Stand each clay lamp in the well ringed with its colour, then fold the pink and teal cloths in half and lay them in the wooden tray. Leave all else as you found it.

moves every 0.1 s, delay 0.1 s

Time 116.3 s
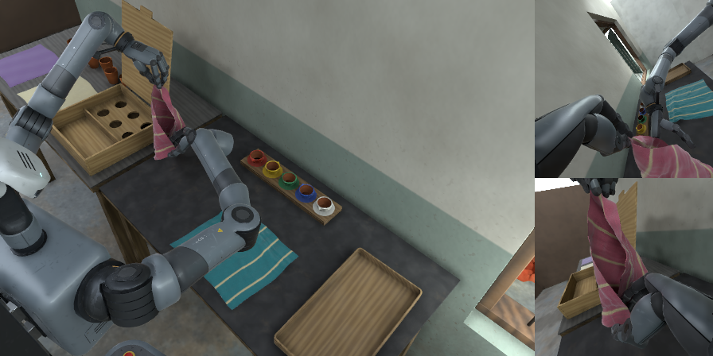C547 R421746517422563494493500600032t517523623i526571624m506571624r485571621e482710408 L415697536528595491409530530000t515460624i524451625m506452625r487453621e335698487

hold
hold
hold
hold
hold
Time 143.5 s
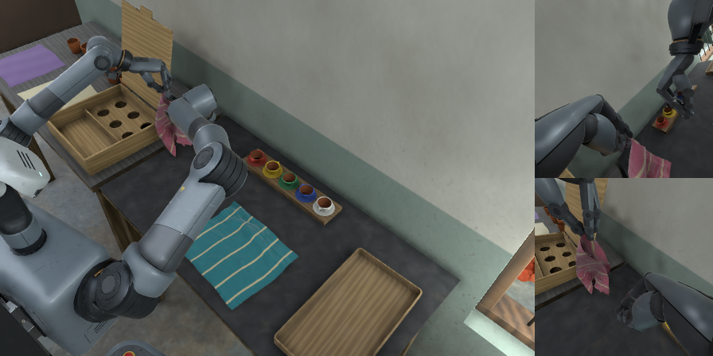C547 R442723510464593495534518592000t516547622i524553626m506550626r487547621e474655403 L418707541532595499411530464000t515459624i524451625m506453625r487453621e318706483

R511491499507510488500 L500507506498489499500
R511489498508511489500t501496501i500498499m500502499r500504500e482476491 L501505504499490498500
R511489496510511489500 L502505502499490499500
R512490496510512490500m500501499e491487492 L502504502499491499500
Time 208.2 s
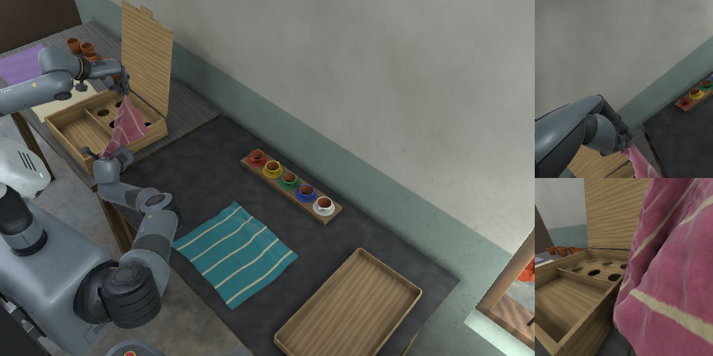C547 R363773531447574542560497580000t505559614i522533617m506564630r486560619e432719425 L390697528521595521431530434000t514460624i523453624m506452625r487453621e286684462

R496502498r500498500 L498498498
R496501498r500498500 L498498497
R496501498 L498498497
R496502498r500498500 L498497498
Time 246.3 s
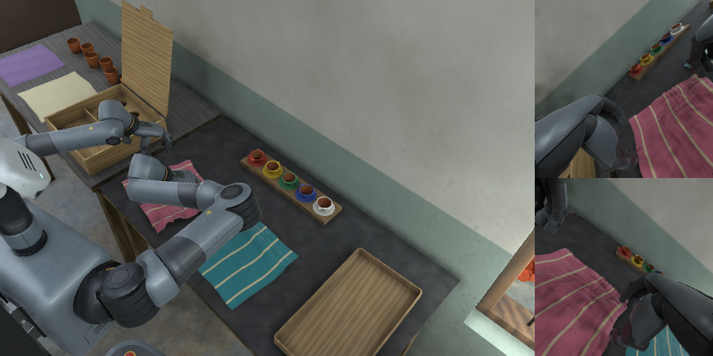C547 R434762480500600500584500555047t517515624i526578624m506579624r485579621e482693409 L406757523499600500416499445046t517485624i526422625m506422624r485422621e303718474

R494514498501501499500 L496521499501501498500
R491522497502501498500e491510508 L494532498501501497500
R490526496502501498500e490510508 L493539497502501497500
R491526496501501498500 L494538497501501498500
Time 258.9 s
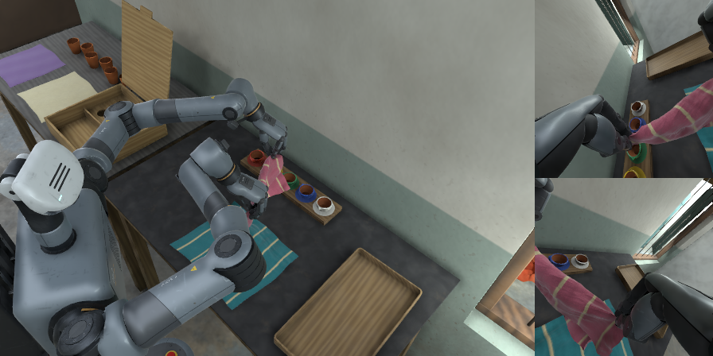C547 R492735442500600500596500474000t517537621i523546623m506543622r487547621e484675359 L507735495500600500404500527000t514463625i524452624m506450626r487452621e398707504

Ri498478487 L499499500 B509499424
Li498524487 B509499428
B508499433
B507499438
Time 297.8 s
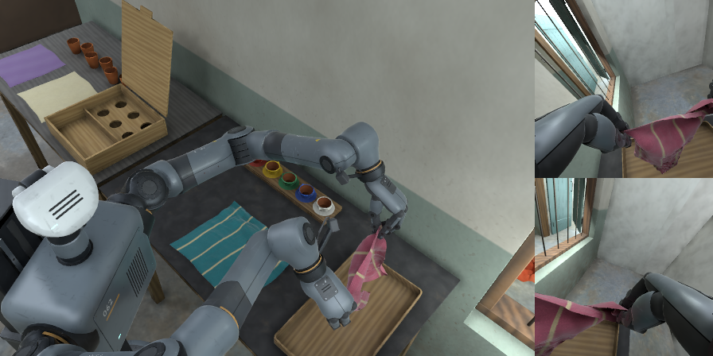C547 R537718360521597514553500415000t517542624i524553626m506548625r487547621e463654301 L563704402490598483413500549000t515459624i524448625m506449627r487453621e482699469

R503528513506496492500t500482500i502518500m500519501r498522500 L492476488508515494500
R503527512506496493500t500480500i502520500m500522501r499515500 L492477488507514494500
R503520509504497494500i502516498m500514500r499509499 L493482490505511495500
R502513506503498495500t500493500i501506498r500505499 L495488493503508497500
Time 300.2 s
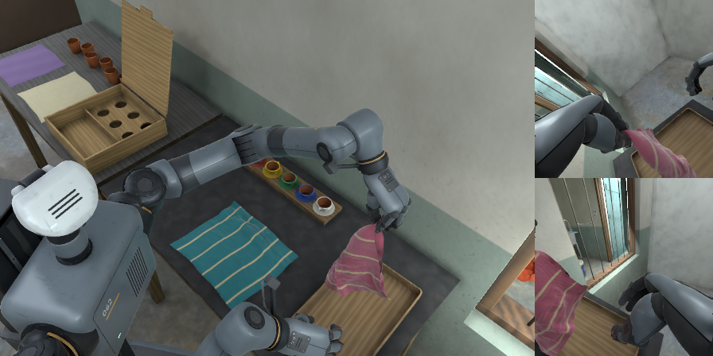C547 R527721353532577556586501449034t517522624i526572624m506572624r485572621e443662265 L559691396499600501432499574000t515459624i524449625m506449627r487453621e487692461

hold
hold
hold
hold
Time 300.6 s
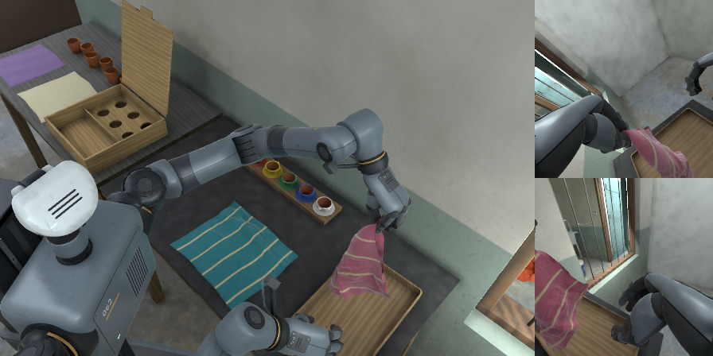C547 R527721353532577556586501449034t517522624i526572624m506572624r485572621e443662265 L559691396499600501432499574000t515459624i524449625m506449627r487453621e487692461

hold
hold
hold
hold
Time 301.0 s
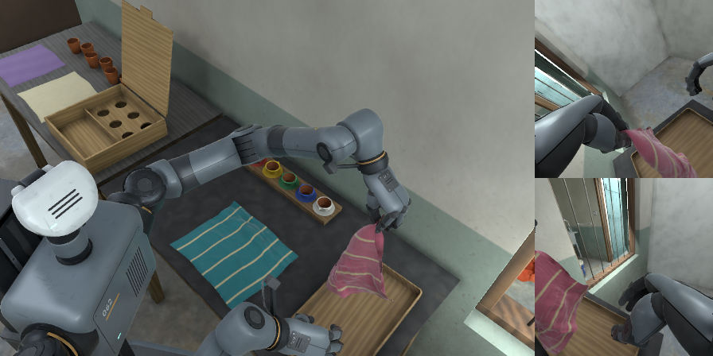C547 R527721353532577556586501449034t517522624i526572624m506572624r485572621e443662265 L559691396499600501432499574000t515459624i524449625m506449627r487453621e487692461

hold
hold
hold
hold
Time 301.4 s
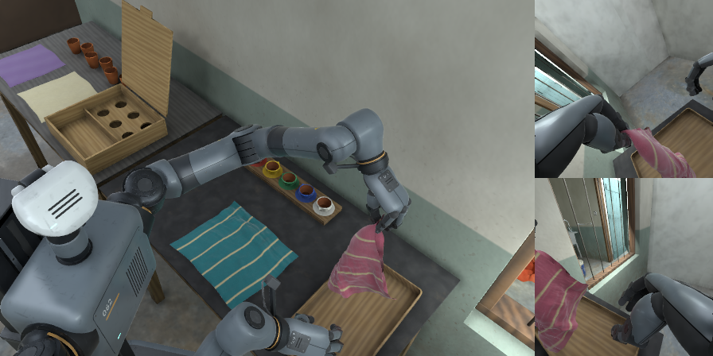C547 R527721353532577556586501449034t517522624i526572624m506572624r485572621e443662265 L559691396499600501432499574000t515459624i524449625m506449627r487453621e487692461

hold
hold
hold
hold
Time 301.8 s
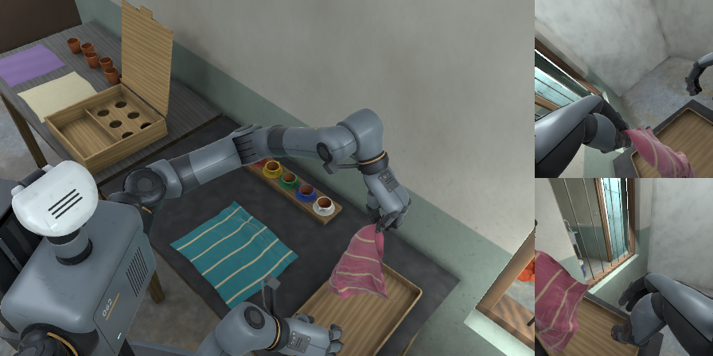C547 R527721353532577556586501449034t517522624i526572624m506572624r485572621e443662265 L559691396499600501432499574000t515459624i524449625m506449627r487453621e487692461

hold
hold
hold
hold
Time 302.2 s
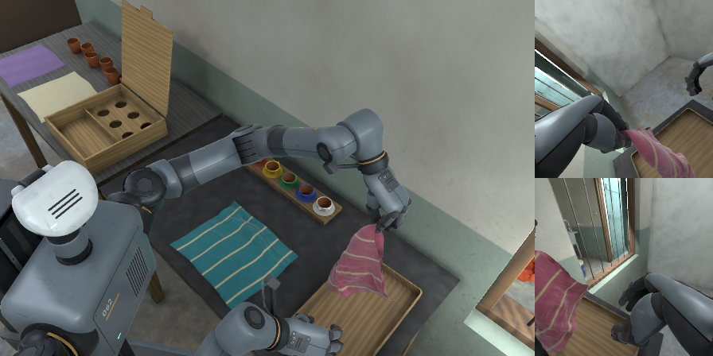C547 R527721353532577556586501449034t517522624i526572624m506572624r485572621e443662265 L559691396499600501432499574000t515459624i524449625m506449627r487453621e487692461

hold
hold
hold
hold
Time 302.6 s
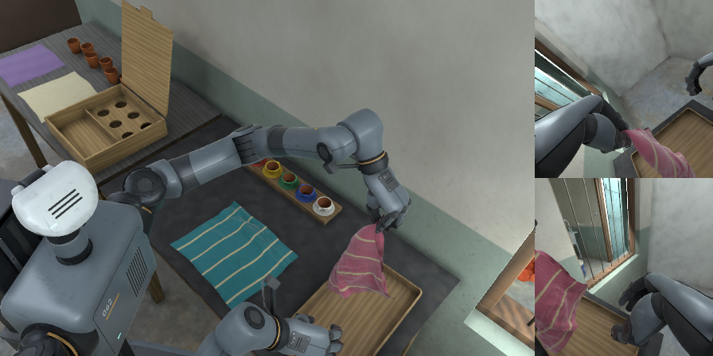C547 R527721353532577556586501449034t517522624i526572624m506572624r485572621e443662265 L559691396499600501432499574000t515459624i524449625m506449627r487453621e487692461

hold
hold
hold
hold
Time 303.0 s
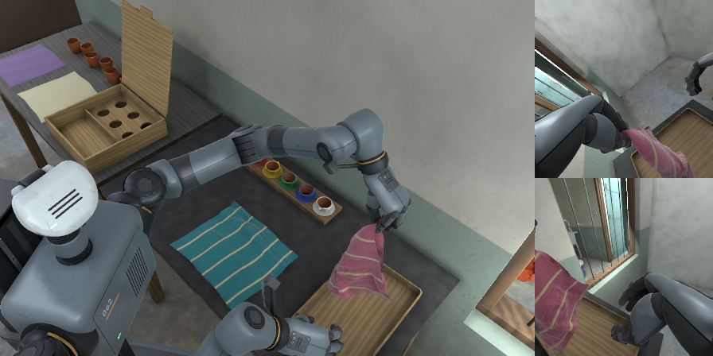C547 R527721353532577556586501449034t517522624i526572624m506572624r485572621e443662265 L559691396499600501432499574000t515459624i524449625m506449627r487453621e487692461

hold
L500500500500501499500
R502501502501499499500 L500500501500504499500
R504502505502497498500t500501500m500501500 L499500502499507500500
R507504507503496498500i500499500m500500501 L498500503499510500500
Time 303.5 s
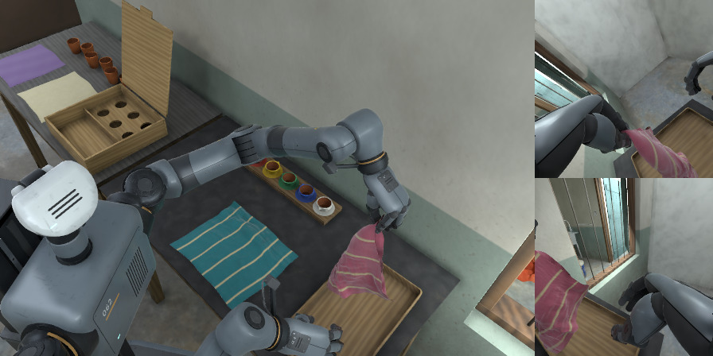C547 R527721353532576556586500450034t517522624i526572624m506572624r485572621e443662265 L559691396500600501434500575000t515459624i524449625m506449627r487453621e487692462

R509505508504496498500m500499500r500499500 L498500504499513499500
R508506509505495498500t500504499i500499500m500499500 L498500505499514499500
R508505509505495498500t500501500i500501500r500499500 L498500504499515499500
R509505509504495498500t500504500i500499500m500499500 L498500504499515499500
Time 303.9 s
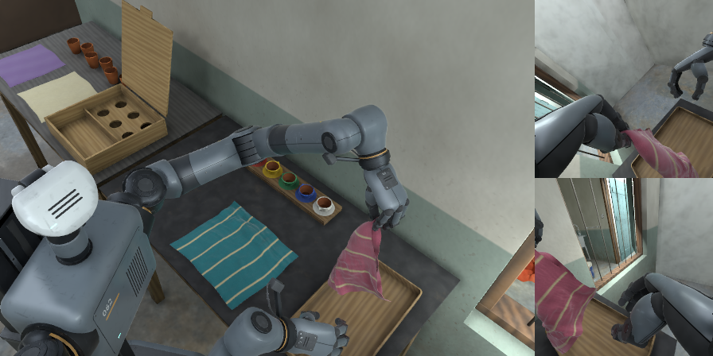C547 R531723357531572562590500456031t517523623i526571624m506571624r485571621e446667264 L558691398501600499449501586000t515459624i524449625m506448627r487453621e487693462

R509505509504495498500t500499500r500499500 L498501504499515500500
R509505509505495498500t500503500i500498500m500499500 L499501505499514500500
R509505510505495498500t500499500m500499500r500499500e507522498 L499500504498514500500
R509505510505495498500e508527499 L498500504498515500500
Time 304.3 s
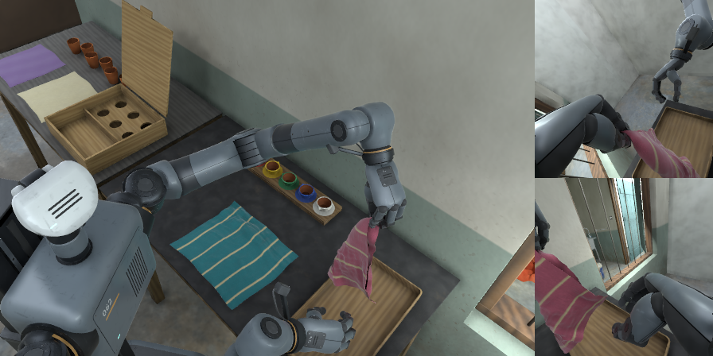C547 R535725361527567569593500463029t517525623i526570624m506570624r485570621e449672265 L558691400502600497470503595000t514459624i524449625m506448627r487453621e488694460

R509506509505496498500t500499500i500501500m500501500r500499500e506527497 L498500504499515500500
R509505509505496498500i500499500m500499500 L498500504499514500500
R509505509505495498500i500501500m500501500 L498501504499514500500
R509504510505495498500t500504500i500498500m500499500 L498501504499514500500
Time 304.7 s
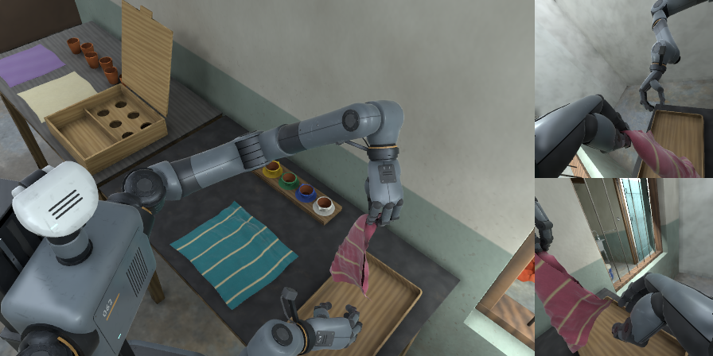C547 R539727365524561576595500469029t517525623i526570624m506570624r485569621e453683264 L557691401501600494492506599000t514459624i524449625m506448627r487453621e490693457

R509505509505496498500t500501500m500498500r500499500 L498500505499514500500
R507504507504496499500t500504499i500498500m500498500 L499500504499512500500
R505503505503497499500t500499500 L499500502499509500500
R502501503
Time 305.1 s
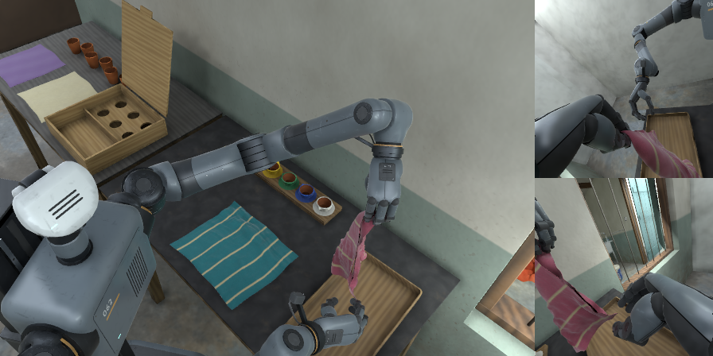C547 R543729369520555581597500476025t517527623i525568624m506568624r485568621e455690266 L556692403499600492512508599000t514459624i524449625m506448627r487453621e492692453

R500501501501500500500
hold
hold
Rt500499500
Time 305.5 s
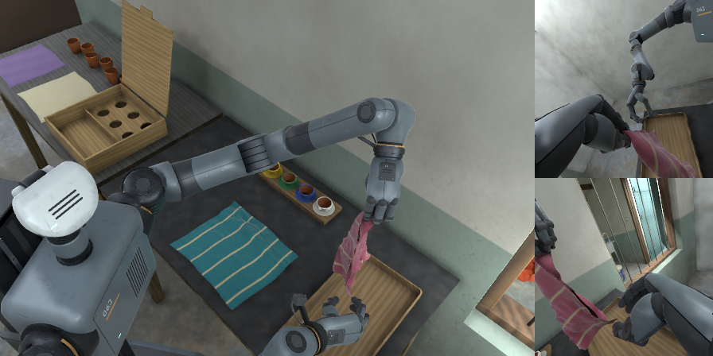C547 R543730370519554582597500477025t517526623i525568624m506568624r486568621e456692266 L556692403499600492516508598000t514459624i524449625m506448627r487453621e492692452

hold
hold
hold
hold
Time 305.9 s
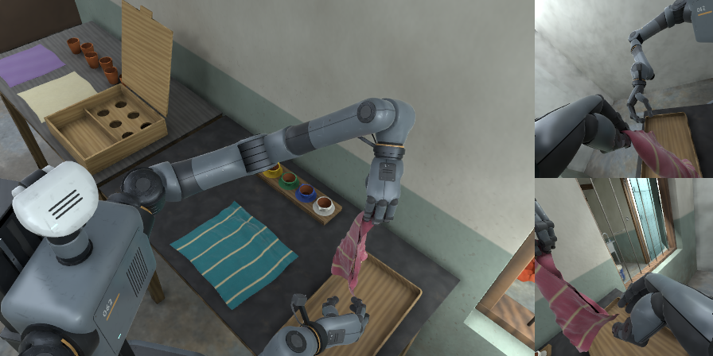C547 R543730370519554582597500477026t517526623i525568624m506568624r486568621e456692266 L556692403499600492516508598000t514459624i524449625m506448627r487453621e492692452

hold
hold
hold
hold
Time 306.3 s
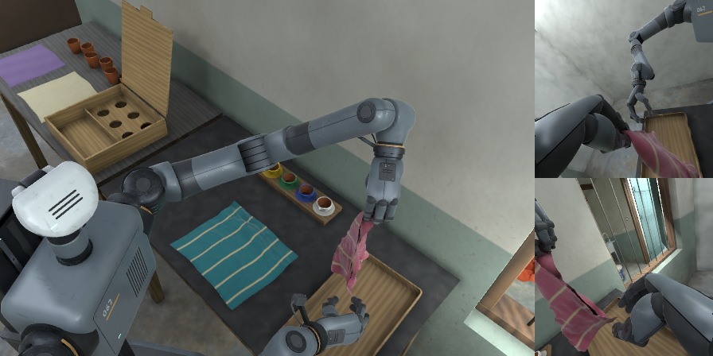C547 R543730370519554582597500477026t517525623i525568624m506568624r486568621e456692266 L556692403499600492516508598000t514459624i524449625m506448627r487453621e492692452

hold
hold
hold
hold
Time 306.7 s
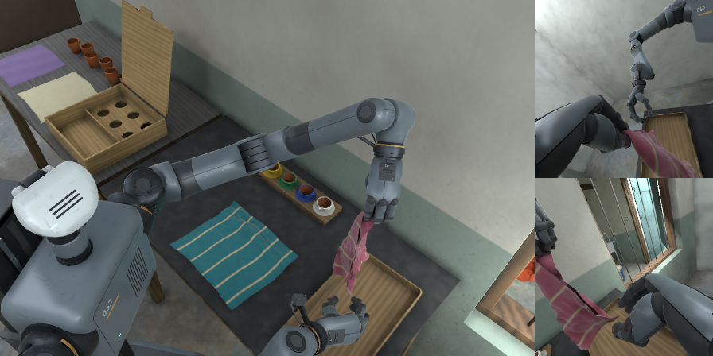C547 R543730370519554582597500477026t517525623i525568624m506568624r486568621e456692266 L556692403499600492516508598000t514459624i524449625m506448627r487453621e492692452

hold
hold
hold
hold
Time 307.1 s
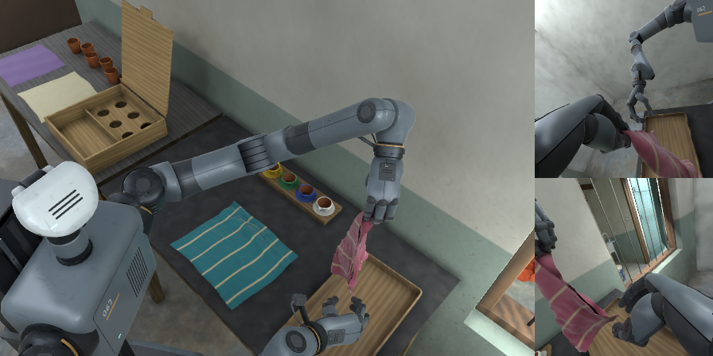C547 R543730370519554582597500477026t517525623i525568624m506568624r486568621e456692266 L556692403499600492516508598000t514459624i524449625m506448627r487453621e492692452

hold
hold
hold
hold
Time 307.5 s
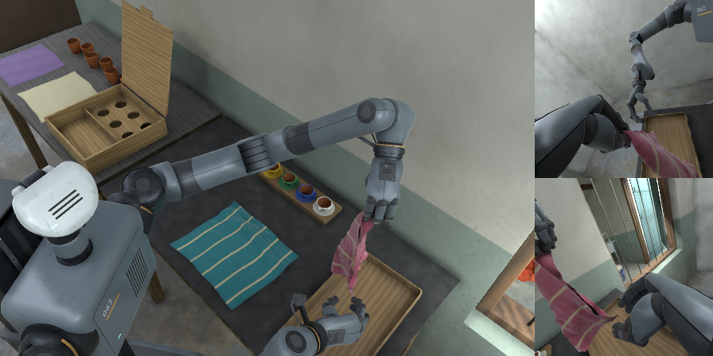C547 R543730370519554582597500477026t517525623i525568624m506568624r486568621e456692266 L556692403499600492516508598000t514459624i524449625m506448627r487453621e492692452

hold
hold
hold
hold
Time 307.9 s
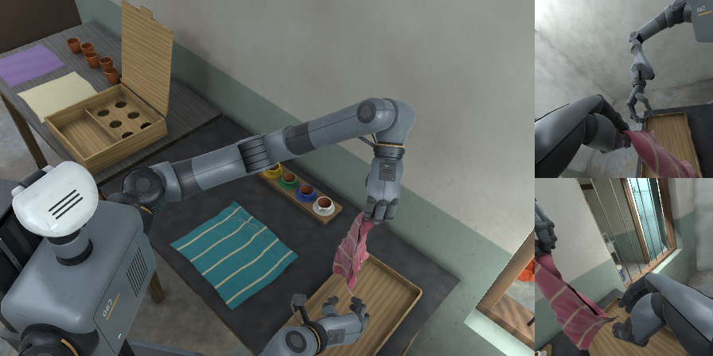C547 R543730370519554582597500477026t517525623i525568624m506568624r486568621e456692266 L556692403499600492516508598000t514459624i524449625m506448627r487453621e492692452

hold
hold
R502503501
R504506503
R506511507
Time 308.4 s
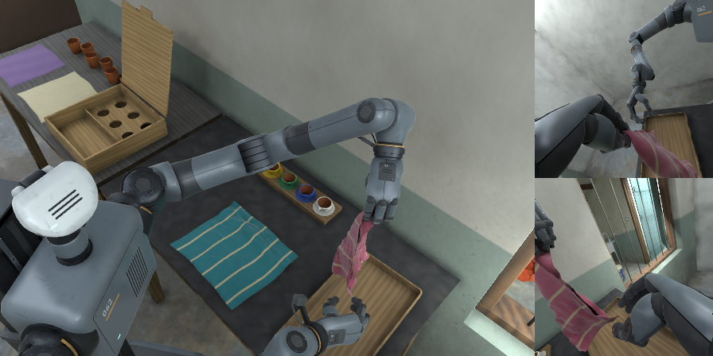C547 R544731370519554582597500477026t517525623i525568624m506568624r486568621e456692266 L556692403499600492516508598000t514459624i524449625m506448627r487453621e492692452

R509516509
R508517511e507523510
R506515513e506524510
R504513514e506520511
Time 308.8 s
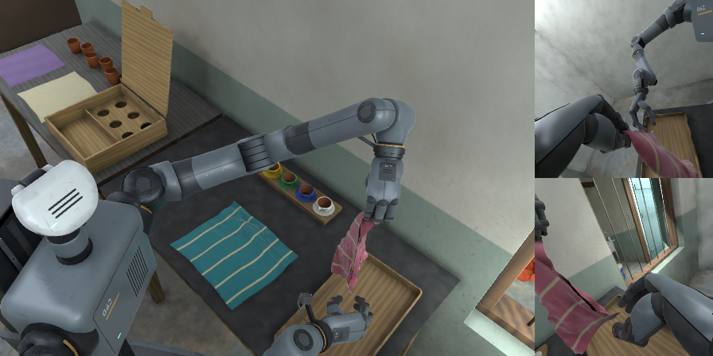C547 R547737375519554582597500478026t517525623i525568624m506568624r486568621e459699270 L556692403499600492516508598000t514459624i524449625m506448627r487453621e492691452

R502511514
R501507511
R501506507
hold
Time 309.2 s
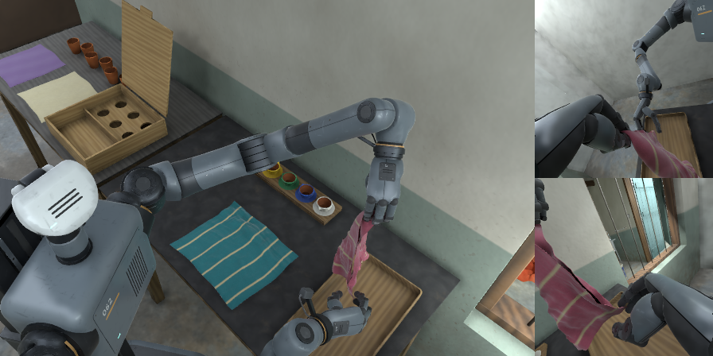C547 R548741380519554582597500477026t517525623i525568624m506568624r486568621e462706275 L556692403499600492516508598000t514459624i524449625m506448627r487453621e492691452

R500500501
Rt500502500i500498500m500498500r500498500
Rt500504500i500496500m500495500r500496500
Rt500504500i500496500r500496500
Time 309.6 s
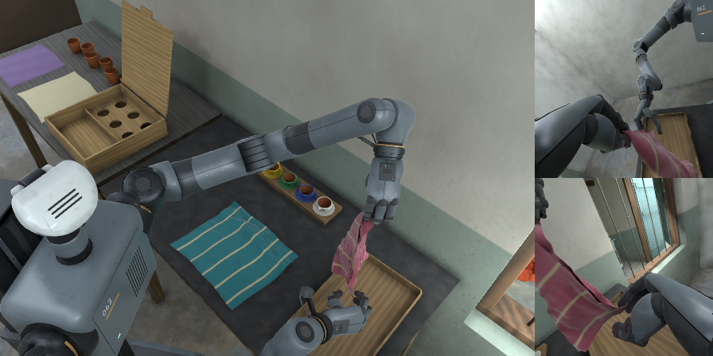C547 R549742381519554582597500477024t517526623i525567624m506567624r486567621e462707275 L556692403499600492516508598000t514459624i524449625m506448627r487453621e492691452

Rt500504500i500496500m500495500r500496500
Rt500503500i500496500m500495500r500496500
Rt500503500i500496500m500495500r500496500
Rt500503500i500496500m500495500r500496500
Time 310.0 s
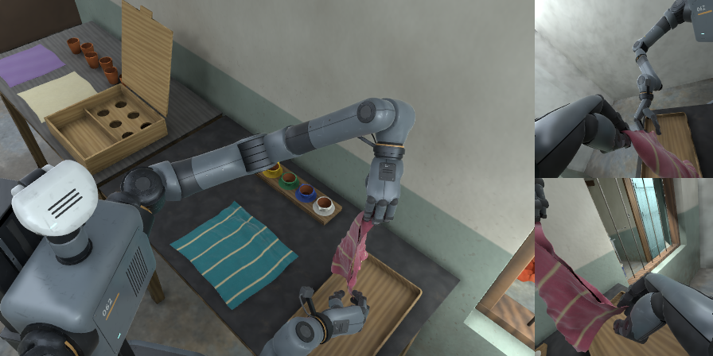C547 R549742381519554582597500477014t517531623i525561625m506561624r486562621e462707275 L556692403499600492516508598000t514459624i524449625m506448627r487453621e492691452

Rt500504500i500495500m500495500r500496500
Rt500504500i500495500m500495500r500495500
Rt500504500i500495500m500495500r500495500
Rt500504500i500495500m500496500r500495500
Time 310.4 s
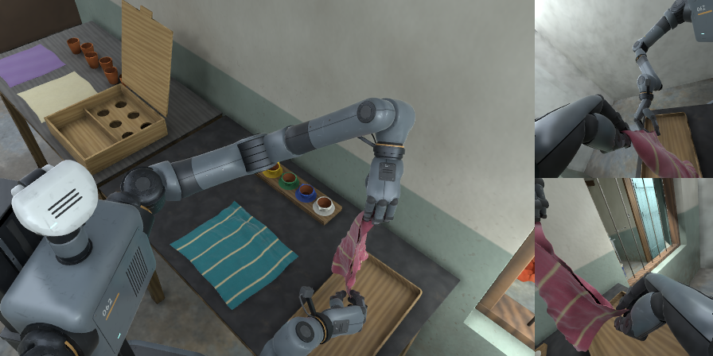C547 R549742381519554582597500477003t517535623i524556625m506554625r487557621e462707275 L556692403499600492516508598000t514459624i524449625m506448627r487453621e492691452

Rt500504500r500496500
Rt500504500
Rt500505500i500494499m500495500r500495500
Rt500505500
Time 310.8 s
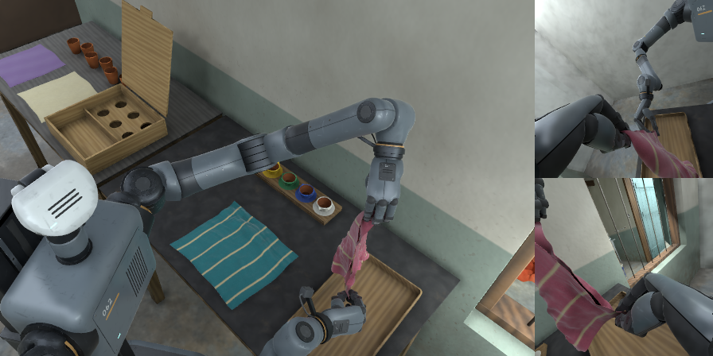C547 R549742381519554582597500477000t517538624i524553625m506551625r487552621e462707275 L556692403499600492516508598000t514459624i524449625m506448627r487453621e492691452

Rt500506500r500496500
Rt500508499
Rt501512496i499493497m500497498
Rt503520492i499488495m500494497
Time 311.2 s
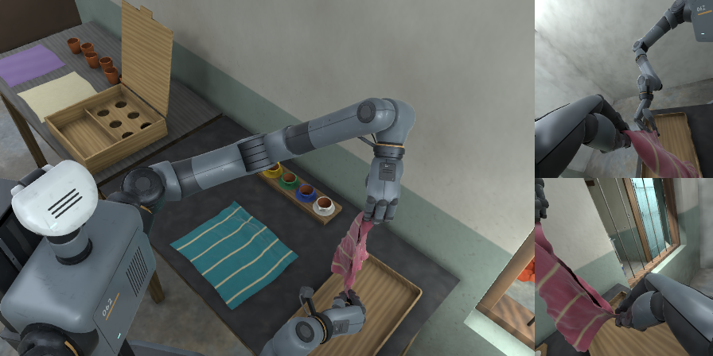C547 R549742381519554582597500477000t516539625i524552625m506548625r487548621e462707275 L556692403499600492516508598000t514459624i524449625m506448627r487453621e492691452

Rt504526489i499484493m500493496
Rt504524490
hold
hold
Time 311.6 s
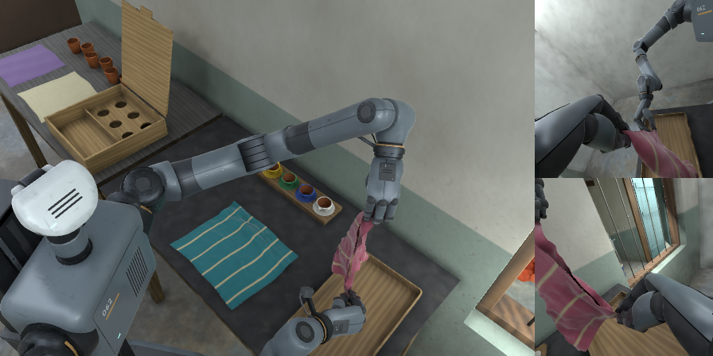C547 R549742381519554582597500477000t515543623i524551625m506549626r487547621e462707275 L556692403499600492516508598000t514459624i524449625m506448627r487453621e492691452

hold
hold
hold
hold
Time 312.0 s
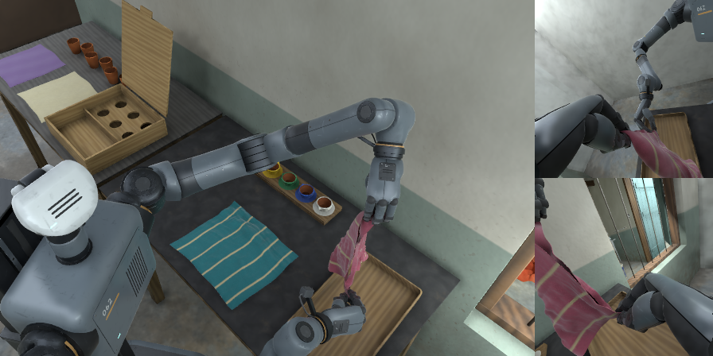C547 R549742381519554582597500477000t515543623i524551625m506549626r487547621e462707275 L556692403499600492516508598000t514459624i524449625m506448627r487453621e492691452

hold
hold
hold
hold
hold
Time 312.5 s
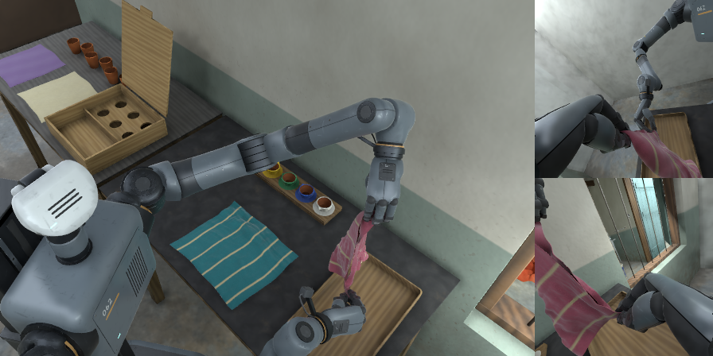C547 R549742381519554582597500477000t515543623i524551625m506549626r487547621e462707275 L556692403499600492516508598000t514459624i524449625m506448627r487453621e492691452

hold
R497497499498501500500 L500502501500498500500
R494494498495503501500 L501504502501495501500
R490489497491506502500 L502507504501491502500
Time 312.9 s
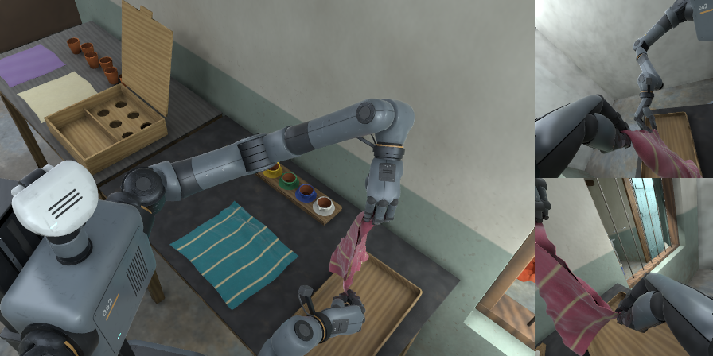C547 R548741380520555581597500476000t515543623i524551625m506549626r487547621e462706275 L556692403499600492513508599000t514459624i524449625m506448627r487453621e492692453

R487484496488508502500 L503509505500488502500
R484482496486509503500e504458505 L504511506500486502500
R483481496486510505500e504457509 L504512505500484502500e492507517
R483481495485510506500e503460512 L504513505500484503500
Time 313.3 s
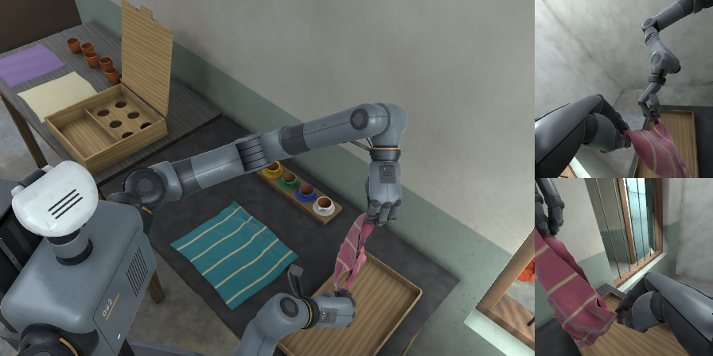C547 R542735378527569567593498464000t515543623i524551625m506549626r487547621e463692276 L558697406497600493494507600000t514459624i524449625m506448627r487453621e490695457

R483481495485510506500e502462514 L504513506500484503500
R483481496485510506500 L505513506500484502500
R484482496485510506500 L505512506500484502500
R483481496486510507500 L505513505499484503500
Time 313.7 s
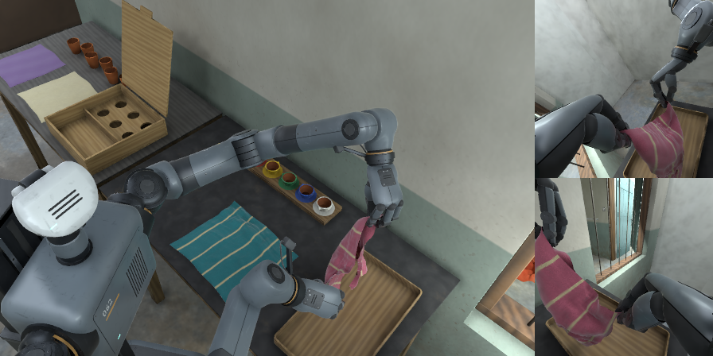C547 R535727376529584546587497451000t515543623i524551625m506549626r487547621e464676282 L560703408495600492469506595000t515459624i524449625m506448627r487453621e486698464

R483481497486510508500 L504513506499484503500
R484481497486511508500 L504513506499484502500
R485481496487511509500 L505512506499484502500
R486482497488510509500e499479523 L504512506499485502500
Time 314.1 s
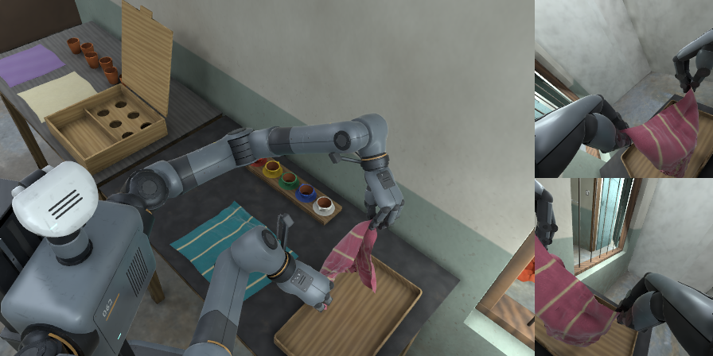C547 R527719373524594524578496438000t515543623i524551625m506549626r487547621e465665291 L562708411493599489447506584000t515458624i524449625m506448627r487453621e482701469

R487484497489509508500 L504511505499486502500
R490488498492507506500 L502508503499490502500
R493492498495505505500t504521491 L501505502500493501500
L501502500
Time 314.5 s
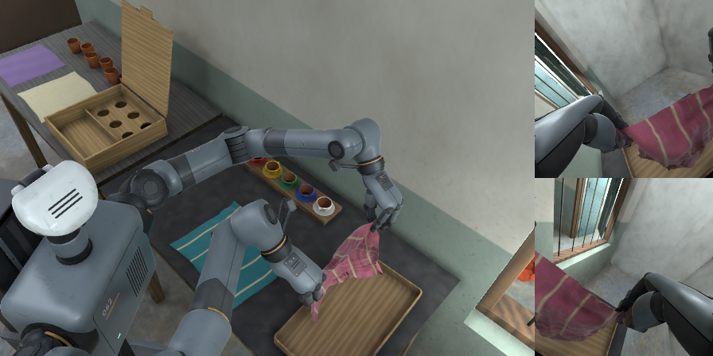C547 R522714371516598508571495430000t515543623i524551625m506549626r487547621e465658299 L563713413493599486432505573000t515458624i524449625m506449627r487453621e479703472

R499499500 L501501500500499500500
hold
hold
hold
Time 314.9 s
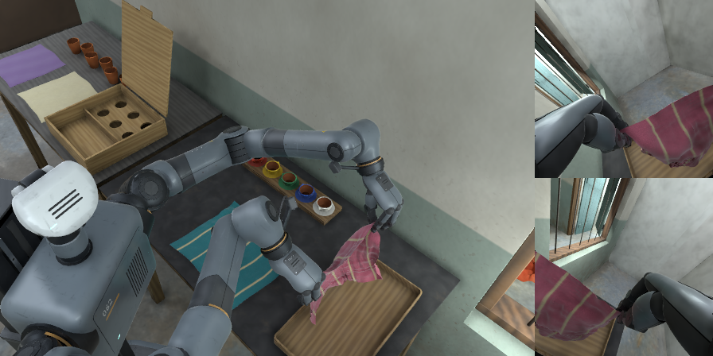C547 R521713371514599507570495429000t515543623i524551625m506549626r487547621e465658300 L564713413493599486430505572000t515458624i524449625m506449627r487453621e478703473

hold
hold
hold
hold
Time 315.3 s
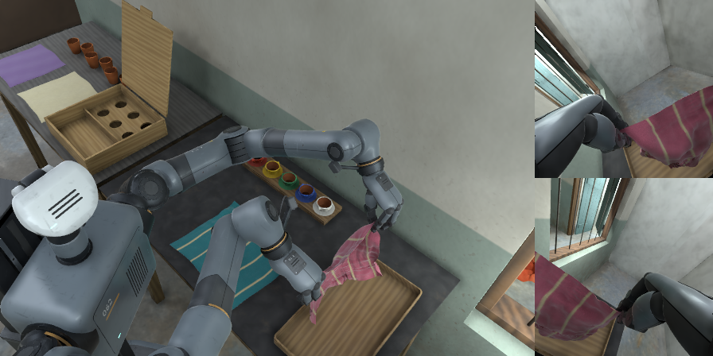C547 R521713371514599507570495429000t515543623i524551625m506549626r487547621e465658300 L564713413493599486430505572000t515458624i524449625m506449627r487453621e478703473

hold
hold
hold
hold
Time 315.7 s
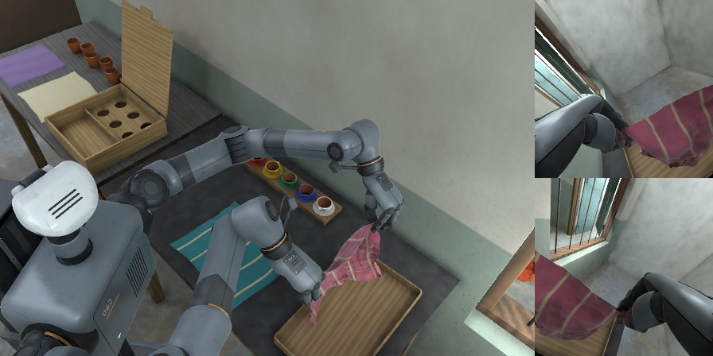C547 R521713371514599507570495429000t515543623i524551625m506549626r487547621e465658300 L564713413493599486430505572000t515458624i524449625m506449627r487453621e478703473

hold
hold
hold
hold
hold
